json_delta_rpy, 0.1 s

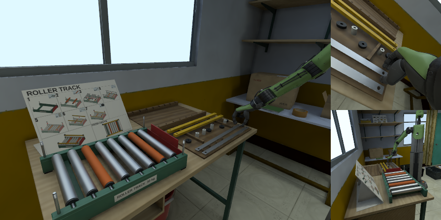R 289 -506 27, 1 -2 -100, 52 -85 3, 29, tips 15 25 124, 23 69 126, 6 69 125, -10 40 66. Base. Camera 943 348 445, -20 -92 -34, -98 20 4

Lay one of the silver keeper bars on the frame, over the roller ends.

{"arm": {"position": {"x": -0.2, "y": -0.3, "z": -0.7}}}
